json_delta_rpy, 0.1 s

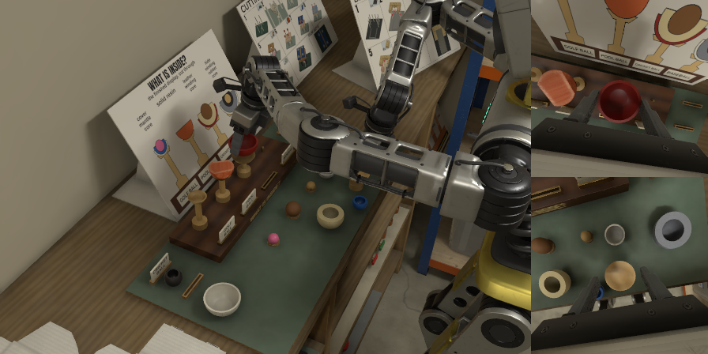R 364 -71 81, 26 0 -97, 0 -100 0, 71. L 616 35 135, 25 0 -97, 0 -100 0, 70. Base. Camera 54 1018 992, 35 -68 -65, -89 -46 0

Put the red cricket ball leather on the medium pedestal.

{"left": {"position": {"x": 0.0, "y": 0.0, "z": -0.6}, "grip": 0.58}}
